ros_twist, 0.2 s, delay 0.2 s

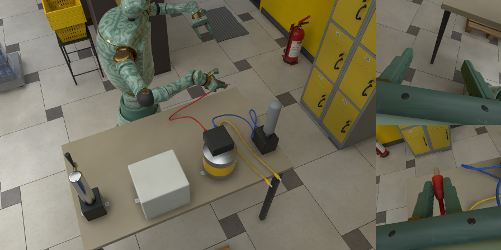R 612 -241 256, 72 37 -58, 46 -89 0, 17. L 471 318 171, 48 -66 -57, -81 -58 0, 78. Base. Camera 593 -1551 1564, -9 61 -79, 99 11 -3

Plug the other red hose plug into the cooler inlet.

right_twist: {linear: {x: 0.000, y: 0.000, z: 0.000}, angular: {x: 0.00, y: 0.00, z: 0.00}}
right_gripper: {position: 0.000}
left_twist: {linear: {x: 0.000, y: 0.000, z: 0.000}, angular: {x: 0.00, y: 0.00, z: 0.00}}
left_gripper: {position: 0.078}
cmd_vel: {linear: {x: -0.012, y: -0.012}, angular: {z: -0.14}}
